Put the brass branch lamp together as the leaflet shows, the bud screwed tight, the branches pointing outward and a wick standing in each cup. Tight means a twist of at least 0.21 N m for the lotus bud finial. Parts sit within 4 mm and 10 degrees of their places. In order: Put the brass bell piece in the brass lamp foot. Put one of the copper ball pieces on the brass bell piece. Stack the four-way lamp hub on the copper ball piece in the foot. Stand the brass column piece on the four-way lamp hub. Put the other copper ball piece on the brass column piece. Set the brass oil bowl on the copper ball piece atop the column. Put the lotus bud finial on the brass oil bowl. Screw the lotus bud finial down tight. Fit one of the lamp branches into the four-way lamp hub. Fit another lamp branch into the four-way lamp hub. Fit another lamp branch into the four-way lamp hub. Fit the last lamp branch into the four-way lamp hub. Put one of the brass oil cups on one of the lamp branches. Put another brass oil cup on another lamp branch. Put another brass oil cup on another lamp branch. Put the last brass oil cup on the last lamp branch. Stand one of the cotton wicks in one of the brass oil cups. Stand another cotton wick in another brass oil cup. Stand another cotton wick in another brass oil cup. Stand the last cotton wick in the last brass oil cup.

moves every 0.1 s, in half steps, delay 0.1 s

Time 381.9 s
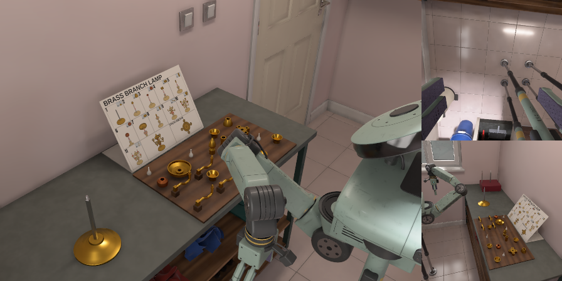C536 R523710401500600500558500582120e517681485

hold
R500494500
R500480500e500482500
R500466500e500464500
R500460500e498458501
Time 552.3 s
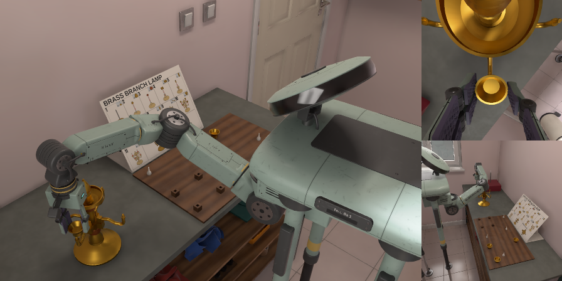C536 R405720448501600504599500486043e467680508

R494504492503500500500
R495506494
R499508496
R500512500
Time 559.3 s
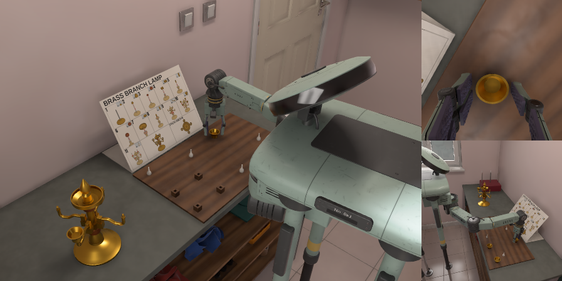C536 R503760622500600500599500489049e568708560

hold
hold
hold
R500500500500500500504
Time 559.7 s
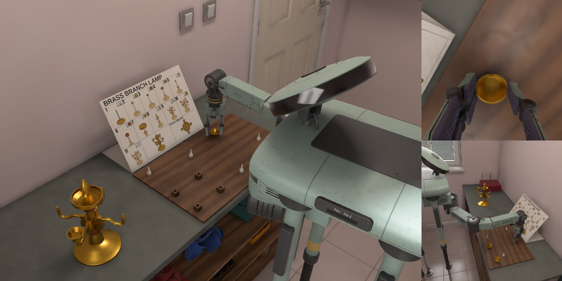C536 R503760622500600500599500489043e568708560

hold
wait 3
R500488500
R496474495
R480464480500496500500
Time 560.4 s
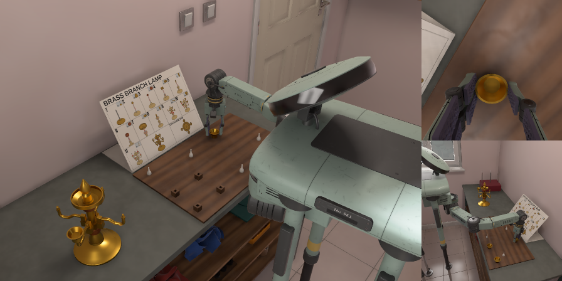C536 R503759622500600500599500489043e568707560

R462462458500494500500
R442464437500492500500
R429466422498490501500
R420468411497488500500
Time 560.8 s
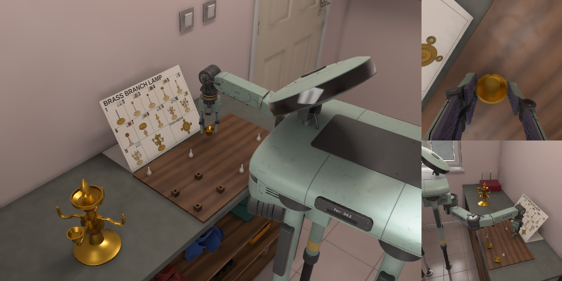C536 R493751612500600501600500494043e566702560

R417470408499488498500
R416474409500488500500
R413474406498488501500
R418476409498488501500
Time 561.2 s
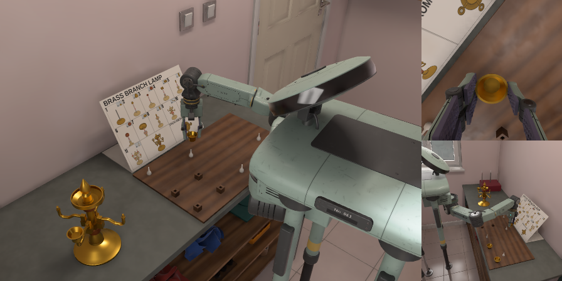C536 R475745591500600501600500503043e558698561

R416476409498488501500
R414474408498488501500
R417474408499488498500
R417476408500488500500
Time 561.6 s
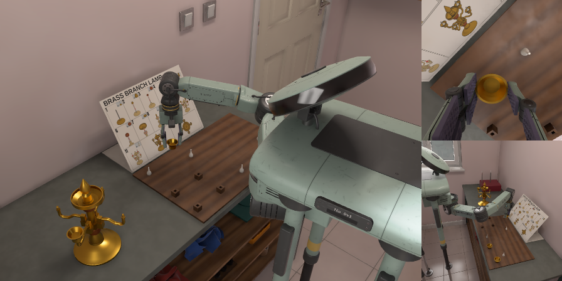C536 R457739571500600500599500512043e543694561

R416476409498488501500
R416476409498488501500
R416476409500488500500
R416474406500488500500
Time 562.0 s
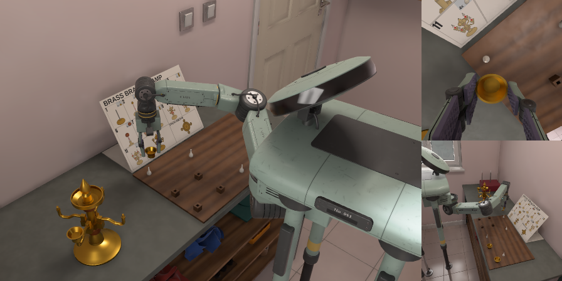C536 R439734551501600500598499521043e525690558

R414474405500488503500
R416476409500488503500
R417476411498488501500
R416474406500486500500
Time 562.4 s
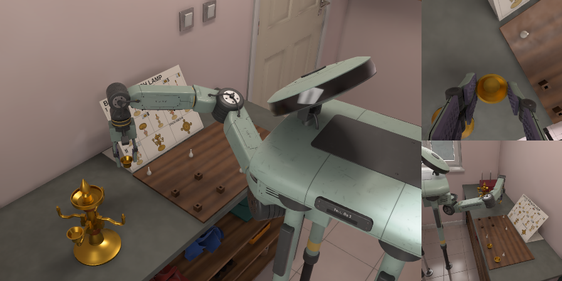C536 R421728530500600500595500530043e504686550

R416476406501486502500
R416476406501488502500
R418476409500488503500
R417478408500488503500
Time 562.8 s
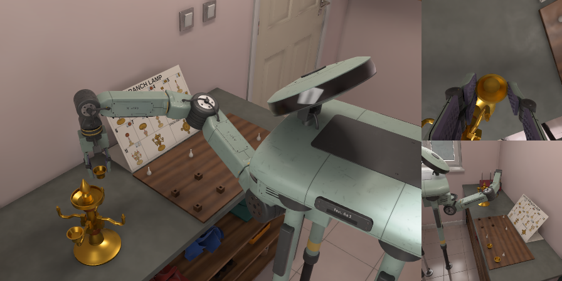C536 R403723509501600500592499539043e483684534

R420480408500490503500
R430484410501490502500
R442490418501492502500
R464498442501494502500
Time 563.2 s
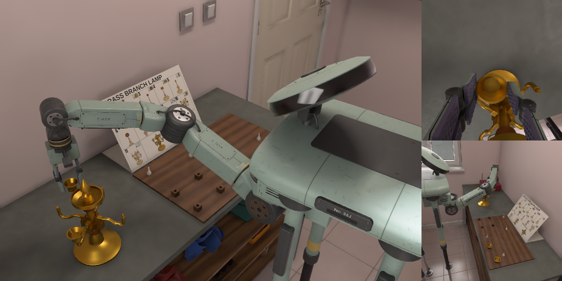C536 R387719489501600500588499547043e468684513

R482504463
R491504484
hold
hold
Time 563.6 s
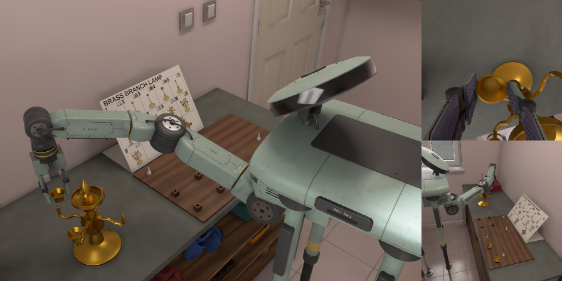C536 R383719481500600500588500548043e465685508

hold
R500500497
R499502493500500497500
R499502490
R498502488500500497500
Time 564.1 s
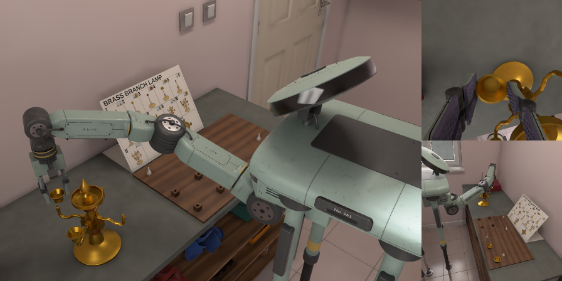C536 R383720480501600500588499548043e464685507

R498502491500500494500
R497502490
R498502488500500497500
R499502490
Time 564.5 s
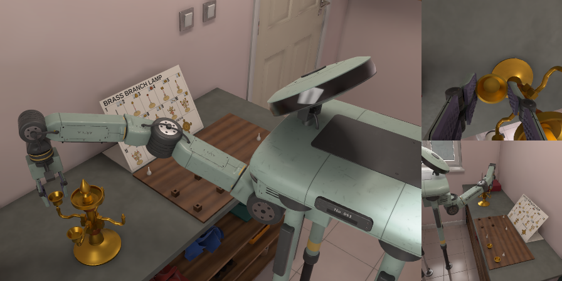C536 R383720478504600500588496548043e462685503

R499502490499500498500
R499506493
R500508497
R500508500
